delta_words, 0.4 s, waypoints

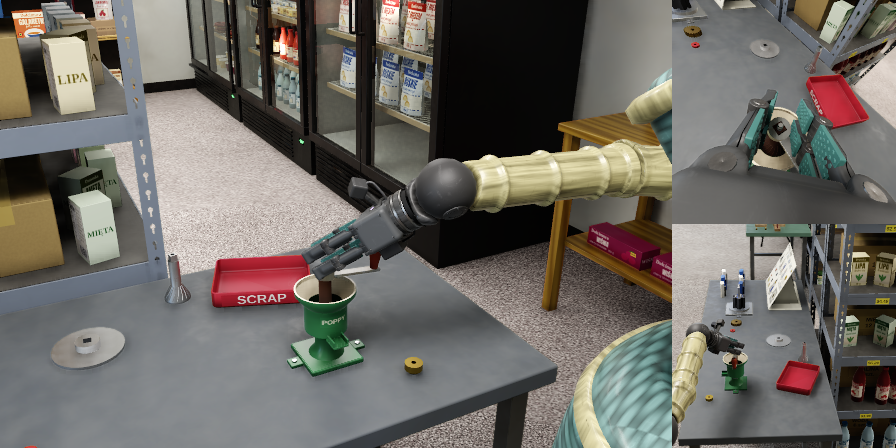R -26 479 947, -78 58 24, 34 7 94, 28. Camera 664, 0 41 91, 100 1 0

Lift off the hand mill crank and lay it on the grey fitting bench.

R up 9 close 10
